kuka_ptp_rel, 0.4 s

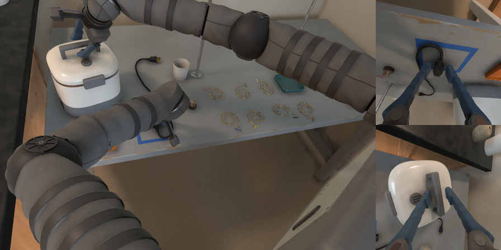R joints 84 0 -78 39 -142 70 -60, 834 -1 994, 60 10 -79, 80 -14 59, 37. L joints 75 7 -103 84 -152 70 -133, 589 -102 803, 46 -21 -87, 43 90 1, 40. Camera 137 270 1473, 42 -51 -75, -67 -74 12

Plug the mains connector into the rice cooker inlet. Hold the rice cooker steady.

R: PTP_REL {A1 0.00, A2 -0.05, A3 0.01, A4 -0.10, A5 0.04, A6 -0.02, A7 -0.06}
R: GRIP(0.2)
L: PTP_REL {A1 -0.27, A2 0.30, A3 0.20, A4 0.16, A5 -0.14, A6 -0.48, A7 0.24}
L: GRIP(0.2)
